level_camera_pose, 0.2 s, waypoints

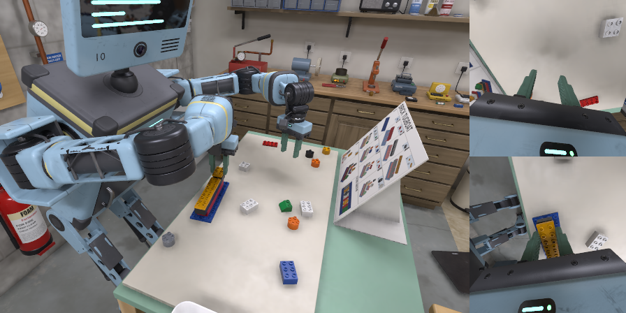R -37 490 726, 0 100 -1, 97 0 -26, 31. L 207 471 823, 0 100 0, -66 0 76, 44. Base. Camera 571, 1 52 85, 100 -3 0
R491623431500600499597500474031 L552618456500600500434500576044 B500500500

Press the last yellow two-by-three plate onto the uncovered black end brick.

R491624431500600500596500474000 L552618455500600500434500575044 B500499500
